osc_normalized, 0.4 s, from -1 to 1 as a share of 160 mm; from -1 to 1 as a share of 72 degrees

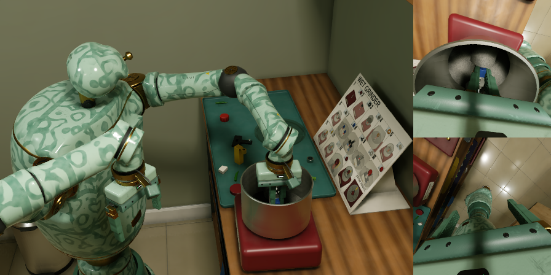R 311 -229 328, 1 0 -100, -29 -96 0, 110. L 556 74 184, -2 2 -100, -92 -40 1, 12. Base. Camera 767 -915 1091, -31 76 -57, 94 34 -6

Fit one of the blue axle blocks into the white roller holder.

[0.000, 0.000, 0.000, 0.000, 0.000, 0.000, -1.00, -0.018, 0.001, 0.006, 0.000, 0.000, 0.000, 0.88, 0.000, 0.000, 0.000]
